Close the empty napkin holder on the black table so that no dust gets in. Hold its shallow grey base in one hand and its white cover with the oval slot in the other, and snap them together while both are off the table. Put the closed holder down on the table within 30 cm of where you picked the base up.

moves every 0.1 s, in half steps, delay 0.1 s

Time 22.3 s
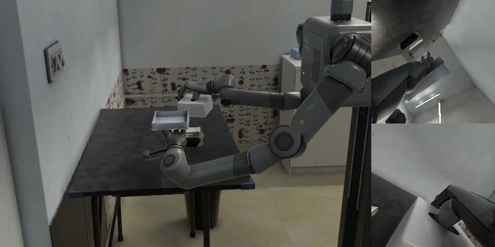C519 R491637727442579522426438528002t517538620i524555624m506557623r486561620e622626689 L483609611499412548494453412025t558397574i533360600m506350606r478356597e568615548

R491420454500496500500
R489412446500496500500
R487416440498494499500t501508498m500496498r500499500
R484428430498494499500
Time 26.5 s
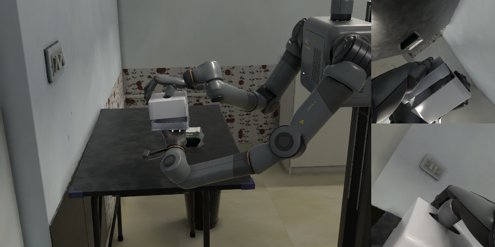C519 R467604616440580495420441509002t517537621i524554623m506556622r486558620e574621672 L483609610499412547494453412025t558397574i533360600m506350606r478356597e568616548

R504508497r500496498
R506504497
R507500495
R507500492501500503500
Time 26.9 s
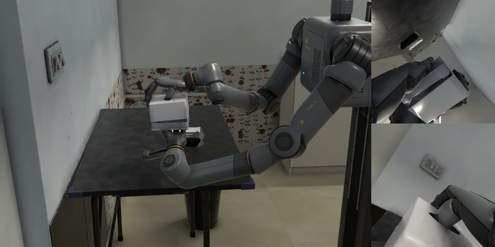C519 R467606616440580495420441509002t517537621i524554623m506555622r486557620e575622672 L483609610499412547494453412025t558397574i533360600m506350606r478356597e568616548

R507504492504500505500
R505506496506500506500
R504506497506500506500
R503508499506500506500
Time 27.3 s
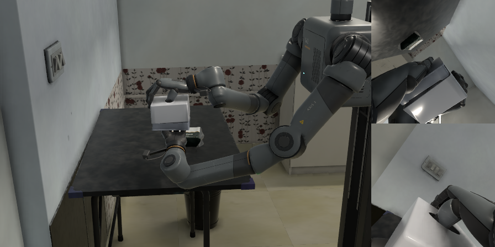C519 R468607615437578497422438507002t517537621i524554623m506555622r486557620e576622672 L483609610499412547494453412025t558397574i533360600m506350606r478356597e568616548

R503510499504500505500
R500512500
R500508500
hold
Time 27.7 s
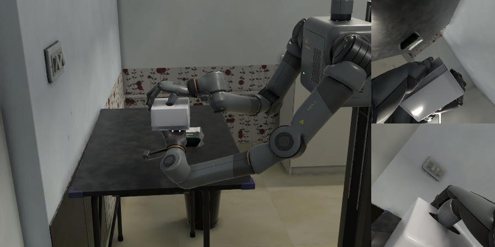C519 R468609615435576499424435506002t517536621i524554623m506555622r486557620e577623673 L483609610499412547494453412025t558397574i533360600m506350606r478356597e568616548

hold
hold
R500504500502500501500 L500496500
R500508500501500503500 L500494500
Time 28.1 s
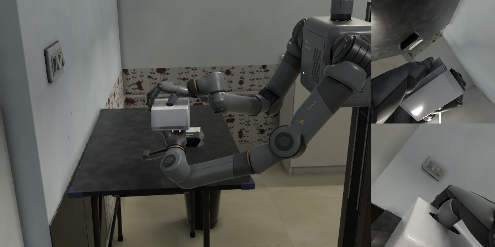C519 R468609615435576499424435506002t517536621i524554623m506555622r486557620e577623673 L483609610499412547494453412025t558397574i533360600m506350606r478356597e568616548

R500512500500500504500 L500494500t500500499
R502510501500500504500 L500492500
R502510501501500503500 L500490500m500497496
R500516500501498503500 L500488500t499500500m500497496
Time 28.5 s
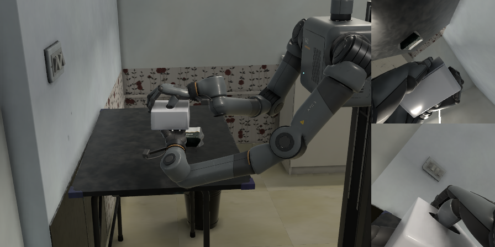C519 R468611615433574500426433505002t517537621i524554623m506555622r486557619e578623673 L483608610499412548494452412026t557396574i533360600m506349604r478356597e568616548

R500520500500498504500 L500486500t502501500i500497497m500498496
R499522502500500504500 L501484503i500497496m500498496r500499499
R499522502 L501484503m500499497
R499520502 Lt504501501i500498497m500500497r500500499
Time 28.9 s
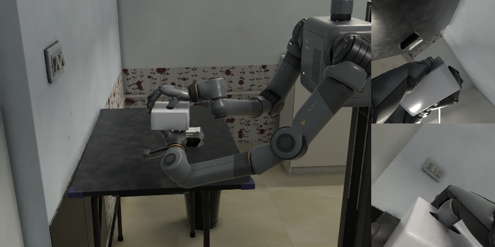C519 R468612614432573499427432505001t517537621i524554623m506555622r487557619e579624674 L483608610498412548494452413028t557397573i533357597m506346601r478354595e569616547

Rt502513495i499490496m500499500r500500501 Li500498497m500503501r500501500
L500484504i500499497m500501499r500501501
R499516502 Lt499500501i500499497m500503501r500503503
R498506504503502499500e494498506 L502490505t498499501i500499497m500502500r500503503
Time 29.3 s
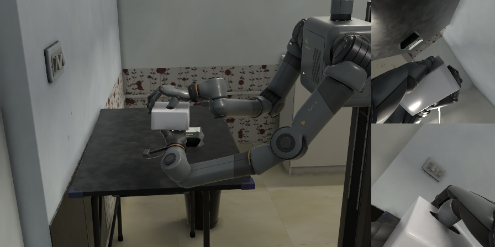C519 R469612614432574498426432505000t517539621i524555624m506556623r486558620e579624674 L483608610498412548494452412030t561398574i533356596m506346598r478352593e569616547

R498494504503502495500t502511496r500498499 L502494505t497499501i500499496m500501501r500503504
R497478501502502496500 L500500504t496499500i500498495r500503504
R498464499501502498500 L501508503t498499500i500499498m500500502r500503504
R500458500 L503514499t499499500i500501502m500501503r500501501
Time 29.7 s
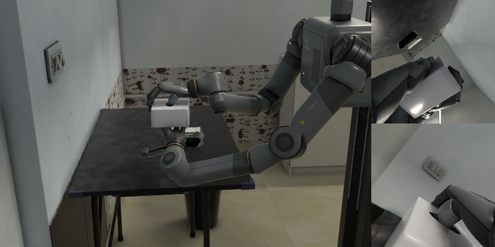C519 R468608615435576499424435505001t517538621i524555624m506556623r486557620e577623673 L483607611500412547494453412029t558397574i534355593m506347599r478356597e568616548

R503464499 L501512498m500502504
R501476498 Li500502503m500501502r500499499
R500492500 Lm500499500
hold
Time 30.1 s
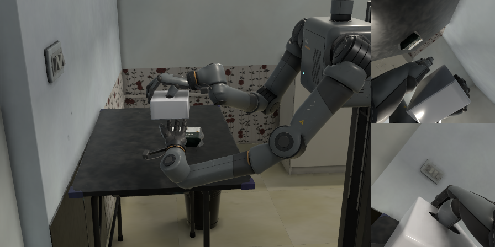C519 R468602615435576500424435505001t517538621i524555624m506556623r486557620e574622672 L483609610499412547494453412028t558397574i533357596m506347602r478356597e568616548

hold
R493488508 L508502486
R485480519500502500500 L514500471
R467486539500504500500 L519500456
R450498557499504502500e484486525 L525500445
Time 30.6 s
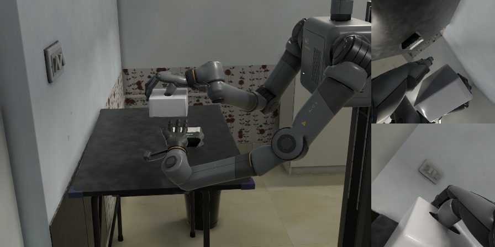C519 R467600617435576500424435506001t517538621i524555624m506556623r486557620e573621672 L485609607499412547494453412028t558397574i533357596m506347601r478356597e570617546

R440508568499506502500e484484530 L529500438
R438516571497506501500 L529500434
R447534564497506501500 L530500432
R455554553500506500500 L531498430
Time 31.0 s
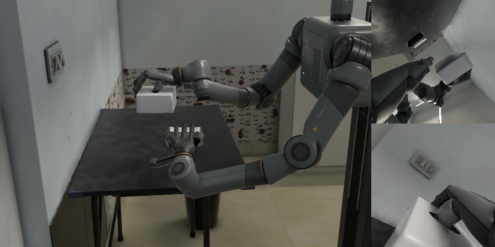C519 R454602631435576502425435510001t517538621i524555624m506556623r486557620e570618677 L490609594499412548494452412028t558397574i533357596m506347601r478356597e577620537

R473574533 L532498429
R488588514 L532500433
R498596504499502502500e523516496 L529500438
R502598501 L525500445
